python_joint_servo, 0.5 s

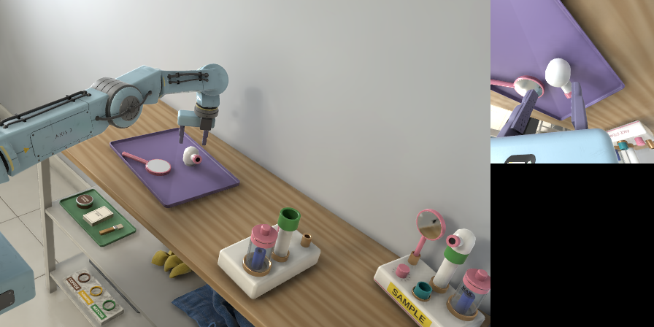R joints -7 78 -8 23 -21 95 106, 787 73 89, 0 -1 -100, 76 -65 0, 56. Torso joints 541. Base. Camera -111 -779 818, 67 51 -53, 68 -72 17
arm.servo_j([-0.128, 1.353, -0.144, 0.406, -0.363, 1.659, 1.844])
arm.gripper.move(0.056)
torso.move(0.541)
base.move(0.000, 0.000, 0.000)

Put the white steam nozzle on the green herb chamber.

arm.servo_j([-0.127, 1.366, -0.143, 0.392, -0.361, 1.657, 1.846])
